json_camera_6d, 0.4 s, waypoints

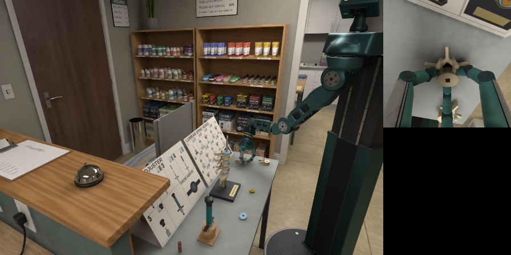R 348 213 1484, 3 93 37, 65 -30 70, 34, tips 0 -27 152, 25 14 152, -19 11 151. Base. Camera 780, -3 -93 -37
{"arm": {"position": [0.348, 0.213, 1.484], "rotation": [-0.763, -0.224, 0.607, 0.646, -0.302, 0.701], "gripper": 0.034, "thumb": [0.000, -0.027, 0.152], "index": [0.025, 0.014, 0.152], "middle": [-0.019, 0.011, 0.151]}, "base": [0.000, 0.000, 0.000]}

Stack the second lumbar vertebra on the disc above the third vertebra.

{"arm": {"position": [0.348, 0.202, 1.480], "rotation": [-0.763, -0.224, 0.607, 0.646, -0.302, 0.701], "gripper": 0.019, "thumb": [0.000, -0.019, 0.149], "index": [0.014, 0.008, 0.148], "middle": [-0.010, 0.006, 0.147]}, "base": [0.000, 0.000, 0.000]}
